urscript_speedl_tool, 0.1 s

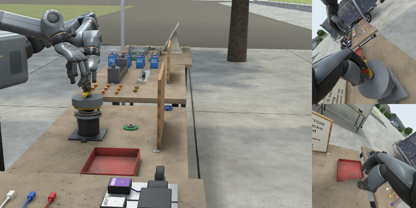R -267 299 1360, 1 100 0, 77 0 -64, 33, tips 17 22 123, 26 71 125, 6 72 125, -13 41 67. L -279 383 1617, 1 100 -6, -4 6 100, 12, tips 17 -32 123, 25 -61 125, 6 -59 124, -13 -40 61. Base. Camera 591, 0 27 96, 100 -1 0

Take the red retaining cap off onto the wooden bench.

speedl(in_tool([0.000, 0.000, 0.000, 0.00, 0.00, 0.00]), a=5) # right
rq_move(168) # right
set_thumb([0.000, 0.000, 0.000]) # right
set_index([0.000, 0.000, 0.000]) # right
set_middle([0.000, 0.000, 0.000]) # right
set_ring([0.000, 0.000, 0.000]) # right
speedl(in_tool([0.000, 0.000, 0.000, 0.00, 0.00, 0.00]), a=5) # left
rq_move(255) # left
set_thumb([0.000, 0.000, 0.000]) # left
set_index([0.000, 0.000, 0.000]) # left
set_middle([0.000, 0.000, 0.000]) # left
set_ring([0.000, 0.000, 0.000]) # left
set_base([0.000, 0.000, 0.00])
